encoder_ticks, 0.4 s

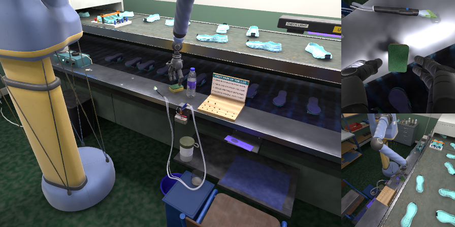R joints 86 79 -130 102 -47 -9 64, 492 -663 828, 0 1 -100, 70 71 1, 81, tips 0 -53 176, 15 51 178, -15 51 178. Torso joints 910. Base. Camera -1010 -1080 1562, 80 24 -55, 30 -96 1
3030,2948,568,3203,1517,1949,2775,81,0,-53,176,15,51,178,-15,51,178,910,0,0,2048

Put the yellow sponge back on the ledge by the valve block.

2922,2924,642,3160,1550,1950,2761,82,0,-53,176,15,52,178,-15,51,178,910,0,0,2048
